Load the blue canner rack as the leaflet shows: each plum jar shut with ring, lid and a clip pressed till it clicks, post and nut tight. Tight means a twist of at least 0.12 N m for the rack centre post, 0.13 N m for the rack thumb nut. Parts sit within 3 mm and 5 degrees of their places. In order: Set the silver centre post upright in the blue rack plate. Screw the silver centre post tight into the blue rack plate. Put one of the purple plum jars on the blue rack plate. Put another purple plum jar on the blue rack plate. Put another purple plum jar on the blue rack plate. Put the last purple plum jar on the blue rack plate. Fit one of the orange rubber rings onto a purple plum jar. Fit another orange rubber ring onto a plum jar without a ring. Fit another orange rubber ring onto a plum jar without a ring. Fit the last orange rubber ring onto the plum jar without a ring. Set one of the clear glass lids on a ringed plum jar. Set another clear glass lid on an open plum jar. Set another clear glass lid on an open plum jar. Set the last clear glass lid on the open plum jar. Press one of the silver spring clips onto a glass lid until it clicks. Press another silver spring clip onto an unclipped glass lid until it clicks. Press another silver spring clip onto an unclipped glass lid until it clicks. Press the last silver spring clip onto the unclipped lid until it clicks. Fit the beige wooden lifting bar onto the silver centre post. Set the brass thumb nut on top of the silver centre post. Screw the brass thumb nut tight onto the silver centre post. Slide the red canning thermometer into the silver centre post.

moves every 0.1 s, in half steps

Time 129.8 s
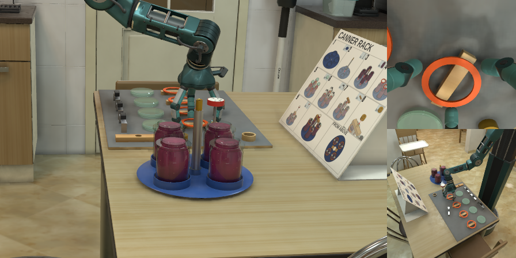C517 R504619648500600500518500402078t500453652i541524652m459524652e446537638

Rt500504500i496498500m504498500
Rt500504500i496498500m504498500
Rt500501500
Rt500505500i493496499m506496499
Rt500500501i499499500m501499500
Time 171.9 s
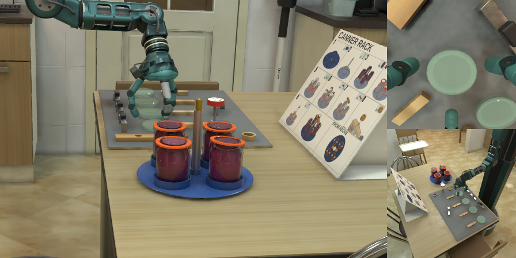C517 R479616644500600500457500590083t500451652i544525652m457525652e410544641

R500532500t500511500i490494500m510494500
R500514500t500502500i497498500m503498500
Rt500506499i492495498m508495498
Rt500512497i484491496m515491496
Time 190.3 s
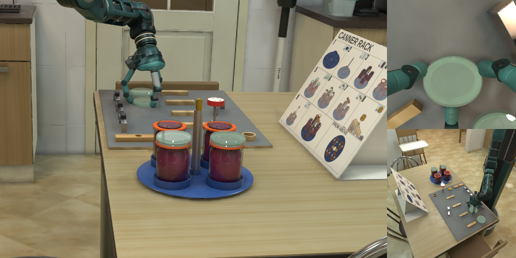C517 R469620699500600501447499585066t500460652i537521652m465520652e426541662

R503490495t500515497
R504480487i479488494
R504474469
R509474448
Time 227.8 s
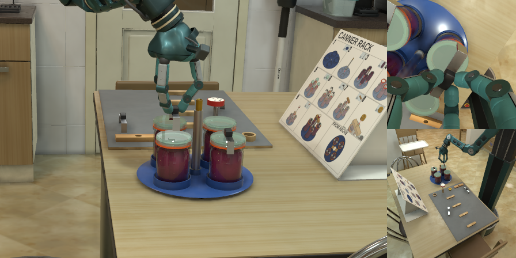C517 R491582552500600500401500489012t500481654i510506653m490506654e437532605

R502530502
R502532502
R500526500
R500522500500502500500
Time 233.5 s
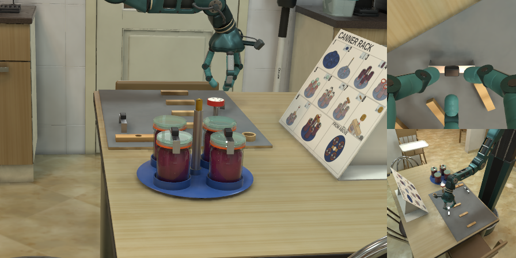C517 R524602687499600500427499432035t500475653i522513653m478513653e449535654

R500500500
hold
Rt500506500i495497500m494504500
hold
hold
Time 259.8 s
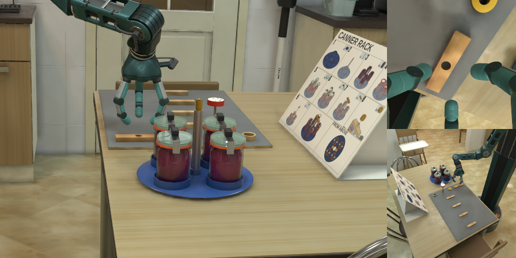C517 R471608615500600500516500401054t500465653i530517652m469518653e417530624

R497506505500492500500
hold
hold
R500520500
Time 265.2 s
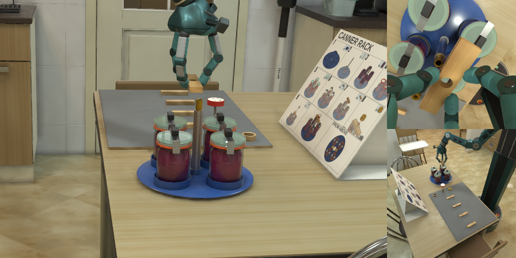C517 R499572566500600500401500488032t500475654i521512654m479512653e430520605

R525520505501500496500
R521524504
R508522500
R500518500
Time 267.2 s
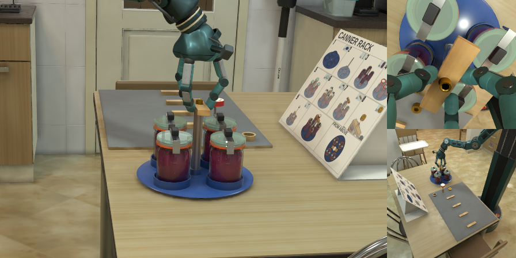C517 R503584567502600501401502488032t500472655i518511653m479512653e433519604

R502496500t500499500i501501500m499501500
R502488500t500498500i502501500m498501500
R502480500t500498500i502501500m497501500
R500470500t500495499i506504499m495503499
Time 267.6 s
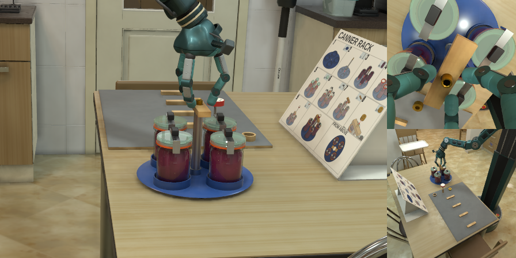C517 R503581567502600500401502488037t500469655i521512653m477513653e432519605

R498462502t500493498i510506499m491505499
R498464500t500493499i511507500m491505500
R500472500t500496499
R500484500
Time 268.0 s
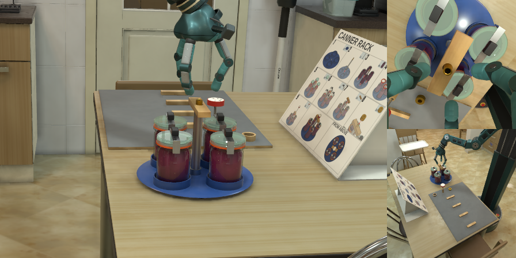C517 R503574567502600500401502488057t500462653i532518653m468518653e432519605

hold
hold
hold
B504500500
B516500500
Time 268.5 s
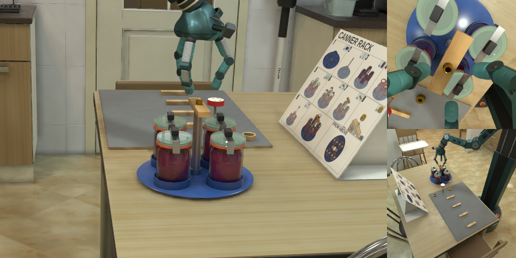C517 R503574567502600501401502488058t500462653i532519653m468519653e433519605

B532500500
R509504502 B542500501
B541500501
B531500501
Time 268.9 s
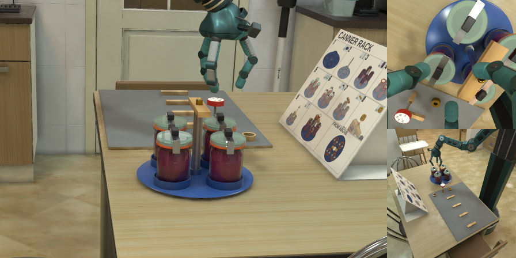C517 R518574573501600500401502488058t500462653i532519653m468519653e447519610

B516500500
hold
hold
hold
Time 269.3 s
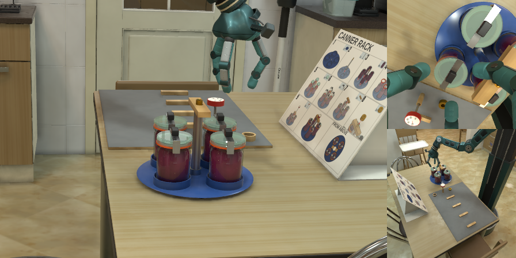C517 R521574574502600501401502488058t500462653i532519653m468519653e451519612

hold
hold
hold
hold
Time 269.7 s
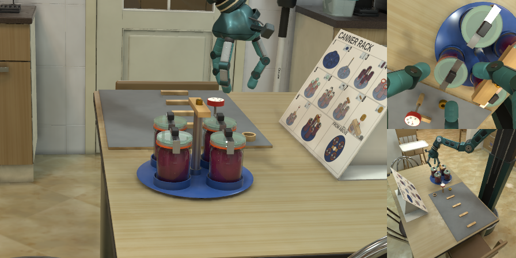C517 R522575574501600500401501488058t500462653i532519653m468519653e451519612

hold
hold
R494504513500494500500
R489510530500488500500
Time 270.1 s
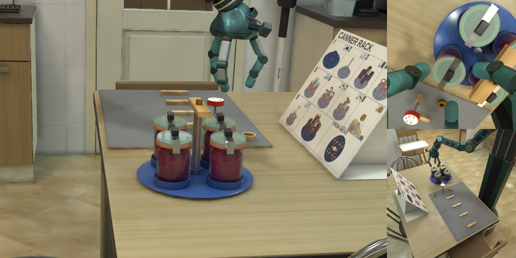C517 R521574575502600501401502486058t500462653i532519653m468519653e450519612

R477514549500482500500
R465516563500476500500
R454522580498470502500
R448530593498464502500
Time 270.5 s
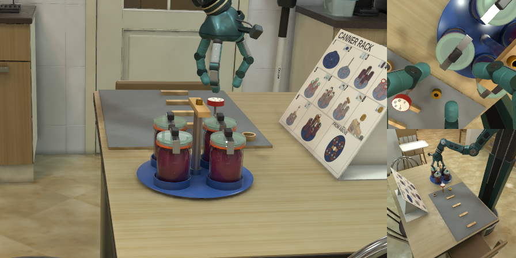C517 R514578588501600500405501469058t500462653i532519653m468519653e442526620

R447540599500462502500
R449546599500462502500
R451550597500462502500
R452550590502464502500
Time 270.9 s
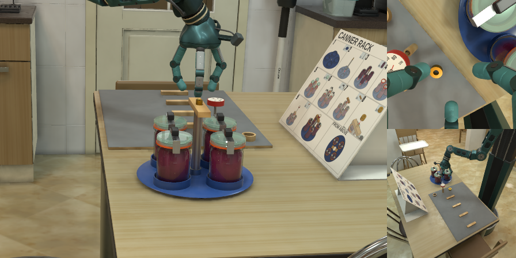C517 R503587609500600499417500444058t500462653i532519653m468519653e430531632

R460556570502472500500
R473564550502482500500
R485570527500490500500
R494568513500494500500
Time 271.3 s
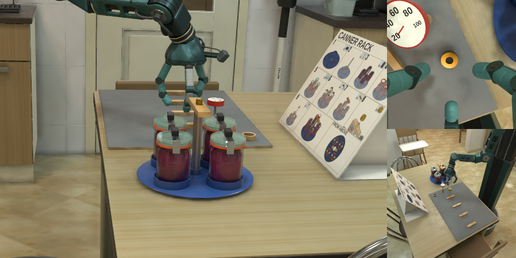C517 R496601621500600500427500431058t500462653i532519653m468519653e424533636

R501552504
R500536500
R498518498
hold
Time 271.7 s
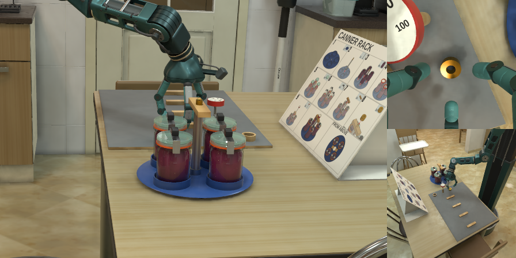C517 R496609621500600500428500431058t500462653i532519653m468519653e426533636

hold
hold
R502532502t500504500i497498500m503498500
R503562504500500502500t500509500i492495500m508496500
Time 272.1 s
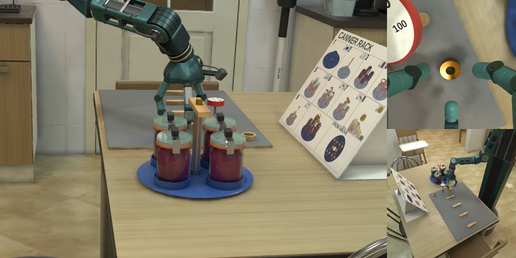C517 R496612621500600500428500431057t500463653i532519653m468518653e427533635

R502556502t500513500i489493500m511494500
R500532500t500513500i489493500m511494500
R500512500t500504499i495497499m504498499
R498504502500502500500t500512495i484491493m515491493
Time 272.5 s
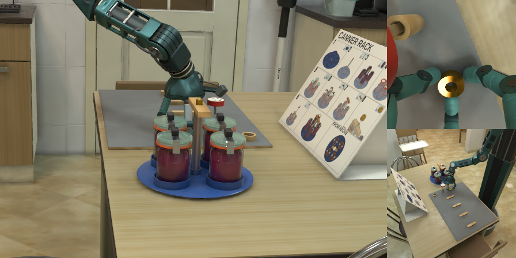C517 R497620621500600500428500431032t500476653i522512653m479512653e431532633

Rt500522489i472484483m527484483
Rt500524488i471483481m529483481
Rt500523488
Rt500525486i470483479m530482479
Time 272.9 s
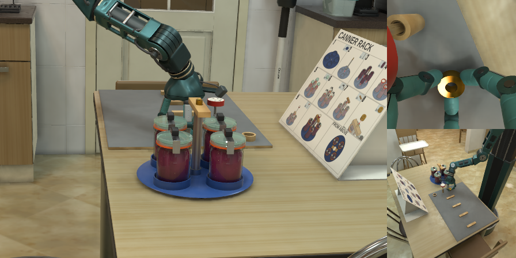C517 R496620622500600500427500431025t500479651i518510651m482511651e430532633

R498500498t500526486i469482478m531482478
R498492498
R500478500
R502458500
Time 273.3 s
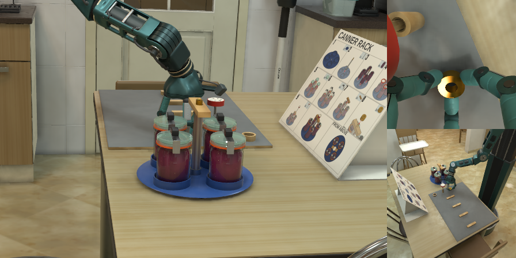C517 R496618622499600500427500431025t500479651i518510651m482511651e429532634

R502442498
R502426489
R504420477
R510420453
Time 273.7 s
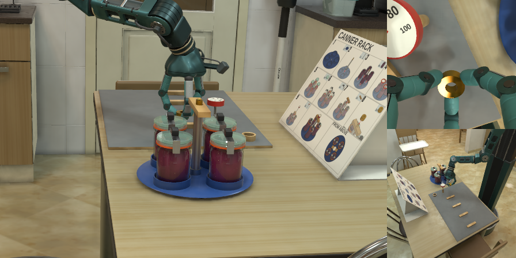C517 R497603619500600500427500431025t500480651i518510651m482511651e426533635

R511426431
R514428414
R515428406
R516428399
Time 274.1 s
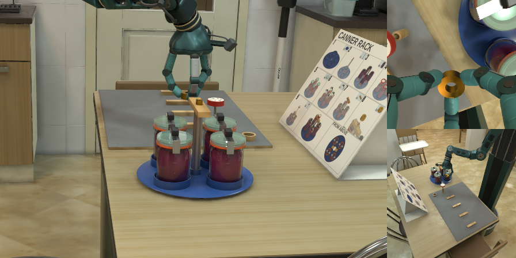C517 R499587602500600500427500431025t500480651i518510651m482511651e432530628

R515432397
R515446397
R515460397
R516470410
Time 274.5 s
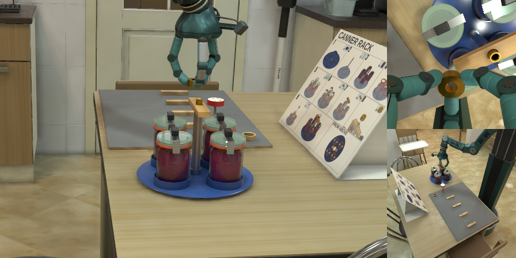C517 R503576580500600500427500431025t500480651i518510651m482511651e442523613

R513478426500500500500
R509484448
R504488467
R501492484
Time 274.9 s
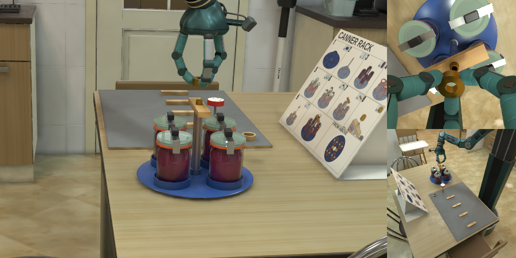C517 R505572567499600501427500431025t500480651i518510651m482511651e447517604

hold
hold
hold
hold
R500516502t500526485m531481478
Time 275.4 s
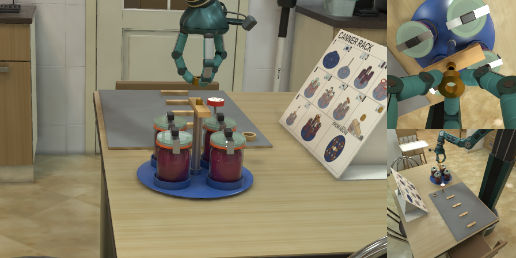C517 R505572567499600500427500431025t500480651i518510651m482511651e447516603

R500530502498498498500m531481478
R500532502m531481478
R500528502m531481478
R500520500m530481478
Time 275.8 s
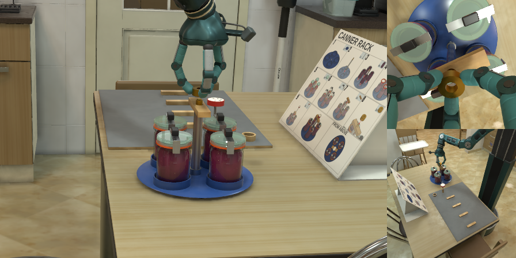C517 R505578567500600500428500431025t500480651i518510651m482510651e447517604

R500512500m530481478
R500506500m530481478
R500506500m530481478
R500504500m530481478
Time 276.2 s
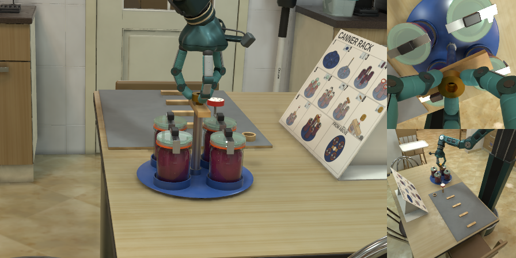C517 R505580567500600499428500431025t500480651i518510651m482511651e447517604

R500502500m530481478
Rm530480478
Rm530480478
Rm530480478
Rm530480478
R500500500500502500500t500525486i471483479m529481479
R500500500500516500500t500523488i473484482m527482482
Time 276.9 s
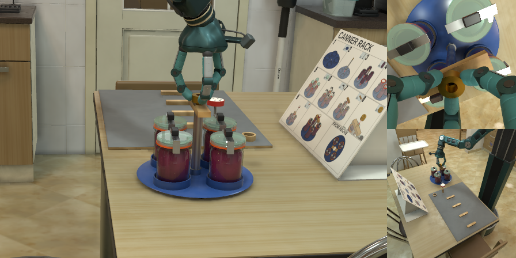C517 R505581567500600500427500432025t500480651i518510651m482511651e447517604

R500500500500534500500t500522488i474484483m526483483
R500500502500554500500t500521489i475485484m525483484
R500500502500572500500m524483484
R500500500500586500500t500520490i476486485m524484485
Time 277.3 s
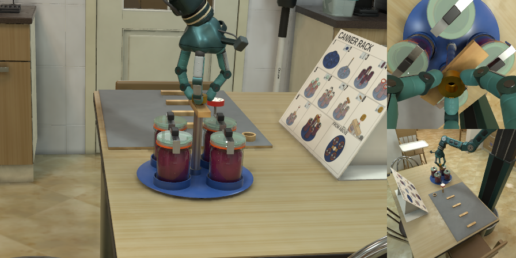C517 R505581567500600500404500470025t500479651i518510651m482511651e443521609

R500500502500594500500m524484485
R500500502500588500500i477486486m523484485
R500500502500576498500i477486486m523484485
R500500502498558498500i477486486m523484485
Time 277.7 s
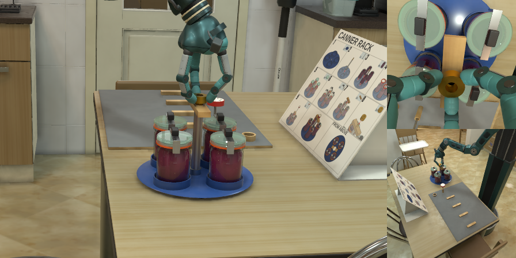C517 R505581567501600500405500531025t500479651i518510651m482511651e439526616

R500500502498542500500t500519490i477486486m523484486
R502500502500522500500i477486486m522484486
Ri478486486m522484486
Rm522484486
Rm522484486
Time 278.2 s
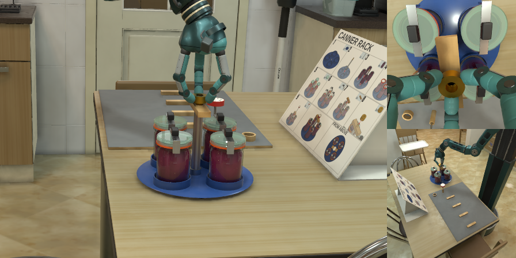C517 R505581567501600500410501544025t500479651i518510651m482511651e439526618

Rt500515494i483489491m517488491
R500500502500500502500t500505498i494496497m506496497
R500500502500502502500t500499500i501500500m499500500
R502496500503502507500t500499500
R504492499507500515500t500498500i501501500m499501500
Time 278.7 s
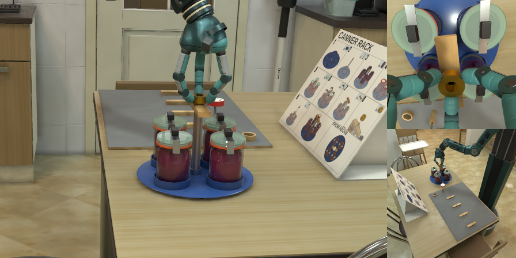C517 R505580567498600501411498545029t500477652i520512652m480511652e440526618

R504492499506484511500i501501500m498501500
R502492500503464504500t500496500i504502500m496502500
R498496500500444502500t500495500i505503500m495503500
R498496500500426500500
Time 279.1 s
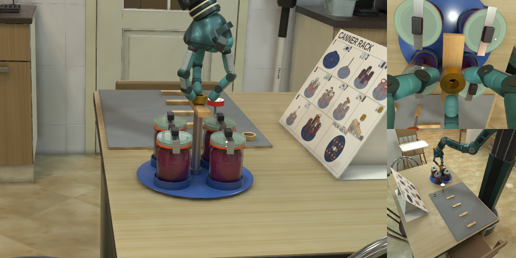C517 R505579567492600501403492522037t500474652i523514652m477513652e443523614

R498498502500410500500t500497501m498501501
R498500502500402500500
R500500498500398500500
R502500498502398500500
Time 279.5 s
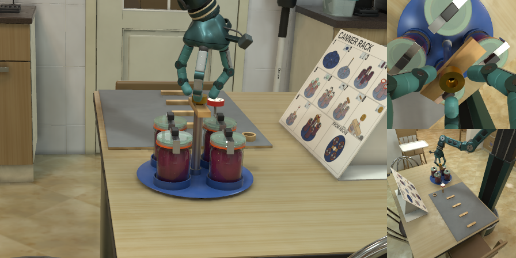C517 R505579567493600495412492453043t500471653i526515652m475515653e446519608

R500500500502398500500
R500500500500398500500
R500500500500398500500m499500500
R500498500500398502500
